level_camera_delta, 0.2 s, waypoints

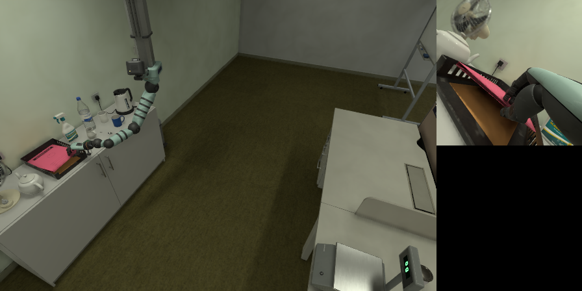R -1137 1263 1347, -66 75 -8, -75 -66 -9, 14, tips 14 29 125, 21 56 125, 5 58 125, -11 53 122, -29 50 109. Base. Camera 1386, 0 65 76, 100 0 0

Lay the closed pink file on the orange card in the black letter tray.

R499510499503500487497t499503498i501504499m500503499r500506500l499505500 B500500500
